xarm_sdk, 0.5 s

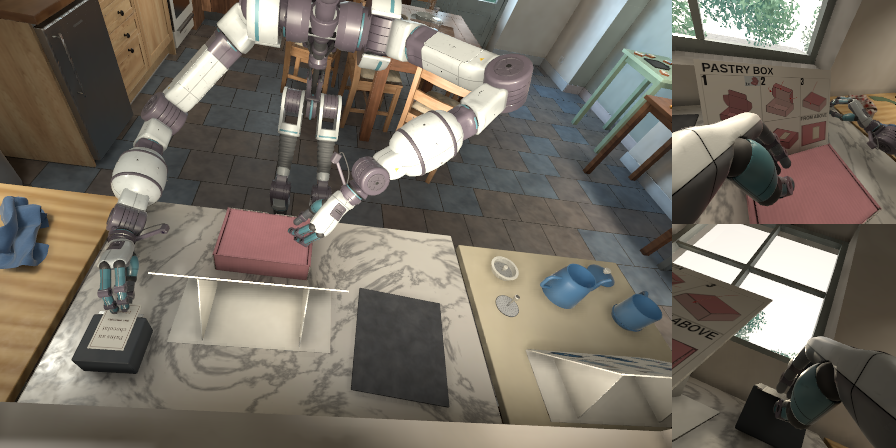R 933 -413 81, 80 25 -54, 56 0 83, 11, tips 21 42 153, 30 73 155, 6 73 156. L 704 -14 170, -24 -62 -75, -97 18 16, 13, tips 22 -41 153, 29 -75 155, 6 -74 155. Base. Camera 1331 -30 917, -65 13 -75, 0 99 17
right.set_servo_cartesian([932.8, -413.0, 80.7, 123.3, -8.2, 102.2])
right.set_gripper_position(78)
right.move_thumb(21.4, 41.7, 153.1)
right.move_index(29.9, 73.0, 154.8)
right.move_middle(6.2, 73.0, 155.5)
left.set_servo_cartesian([703.8, -14.0, 170.4, 168.0, -40.0, -93.0])
left.set_gripper_position(95)
left.move_thumb(21.9, -40.9, 153.1)
left.move_index(29.4, -75.2, 154.6)
left.move_middle(5.9, -74.1, 154.5)
base.move(0.0, 0.0, 0.0)

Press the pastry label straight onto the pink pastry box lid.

right.set_servo_cartesian([933.2, -412.6, 80.2, 123.4, -8.2, 102.1])
right.set_gripper_position(0)
right.move_thumb(22.0, 48.8, 151.8)
right.move_index(29.9, 65.7, 153.6)
right.move_middle(6.1, 68.7, 153.8)
left.set_servo_cartesian([706.4, -10.3, 171.2, 167.2, -39.6, -92.8])
left.set_gripper_position(0)
left.move_thumb(22.4, -47.4, 151.1)
left.move_index(29.4, -70.1, 153.7)
left.move_middle(5.9, -71.5, 154.1)
